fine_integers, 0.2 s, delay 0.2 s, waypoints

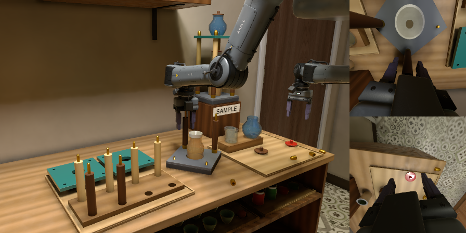R 300 -300 943, 0 0 -100, -95 -31 0, 72. L 470 228 930, 0 0 -100, 28 96 0, 50. Base. Camera -466 886 1292, 81 -52 -27, -54 -84 1
30033,-30000,94347,-25423,18413,17,7184,47043,22766,93043,4477,31073,2,4988,0,0,0

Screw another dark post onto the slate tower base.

30080,-29969,94366,-25473,18315,42,7184,47003,22838,92963,1068,31376,6,4988,-3,49,1
